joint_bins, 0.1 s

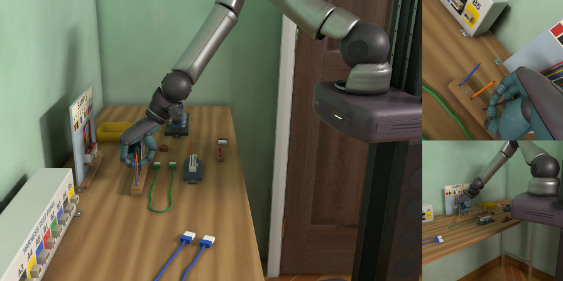R joints 45 64 38 95 64 -12 -107, 612 -111 44, 0 0 -100, 100 9 0, 0, tips 18 37 106, 19 50 108, 6 44 70, -10 40 62, -21 40 56. Torso joints 717. Base. Camera 689 1033 548, -22 -91 -35, -97 23 1

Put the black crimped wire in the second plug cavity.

126 124 125 129 133 131 127 1 128 128 128 128 128 128 128 128 127 128 128 127 128 128 128 128 128 128 128
